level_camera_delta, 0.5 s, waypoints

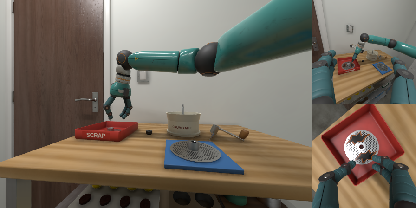R -172 51 461, -24 94 24, 66 -2 75, 38, tips 0 -28 145, 12 27 146, -12 27 147. L -308 -177 145, 59 7 81, 81 -8 -58, 126, tips 0 75 145, 12 -74 147, -12 -74 147. Base. Head -25 0. Camera 142, 0 0 100, 100 0 0

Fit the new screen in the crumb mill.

R664497401498445504501t500500500i500500500m500500500 L500500500 B500500500 E500500
